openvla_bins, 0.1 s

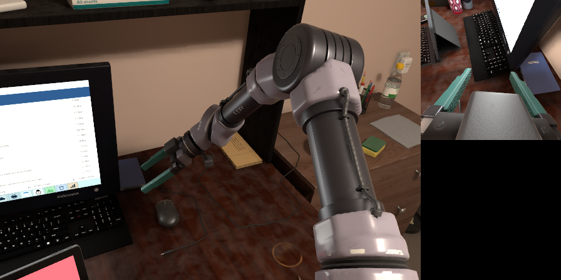R -171 99 1002, -79 55 26, -15 -59 80, 80. Camera 863, 7 -82 -57

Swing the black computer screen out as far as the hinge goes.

121 131 139 128 128 128 255
